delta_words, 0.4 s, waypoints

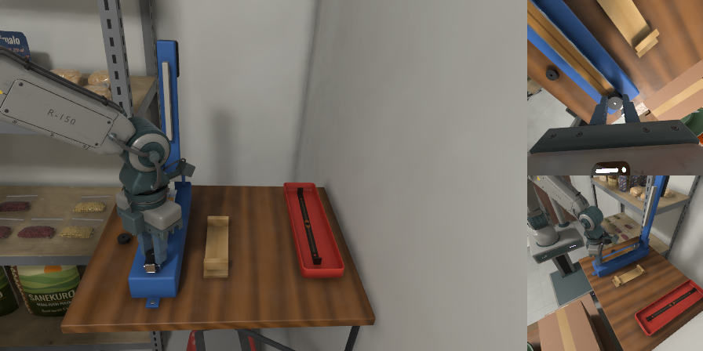R -171 487 495, -1 100 0, 85 1 -53, 25. Base. Camera 575, 4 53 85, 100 -7 0

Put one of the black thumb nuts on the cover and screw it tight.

R left 1 away 1 ccw 6 open 15 B500500500
